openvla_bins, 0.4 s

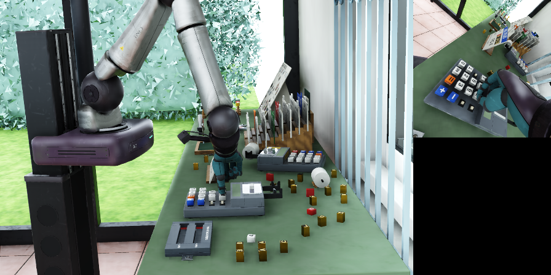R 44 142 1473, 6 98 20, 6 -21 98, 0, tips 16 42 122, 20 51 123, 6 44 72, -10 40 64, -21 39 57. Base. Camera 501, -5 -98 -21

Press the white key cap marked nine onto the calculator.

128 117 126 128 128 128 39 126 99 135 125 156 135 128 128 131 128 128 130 128 128 130 128 128 128
